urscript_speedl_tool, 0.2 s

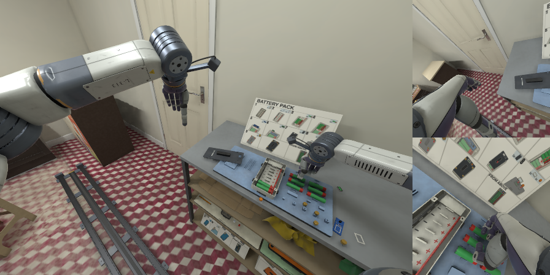R 423 509 407, -17 96 -23, 58 29 76, 10, tips 18 29 107, 18 64 108, 6 43 74, -10 40 66, -22 39 60. L -83 219 446, 0 100 0, 23 0 -97, 96, tips 15 12 123, 21 -106 124, 4 -106 125, -13 -107 122, -28 -104 102. Base. Camera 560, 0 58 81, 100 0 0

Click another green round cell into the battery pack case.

speedl(in_tool([-0.067, 0.073, 0.027, 0.08, 0.01, -0.02]), a=5) # right
rq_move(229) # right
set_thumb([0.000, 0.000, 0.000]) # right
set_index([0.000, 0.000, 0.000]) # right
set_middle([0.000, 0.000, 0.000]) # right
set_ring([0.000, 0.000, 0.000]) # right
set_little([0.000, 0.000, 0.000]) # right
speedl(in_tool([0.000, 0.000, 0.000, 0.00, 0.00, 0.00]), a=5) # left
rq_move(0) # left
set_thumb([0.000, 0.000, 0.000]) # left
set_index([0.000, 0.000, 0.000]) # left
set_middle([0.000, 0.000, 0.000]) # left
set_ring([0.000, 0.000, 0.000]) # left
set_little([0.000, 0.000, 0.000]) # left
set_base([0.000, 0.000, 0.00])
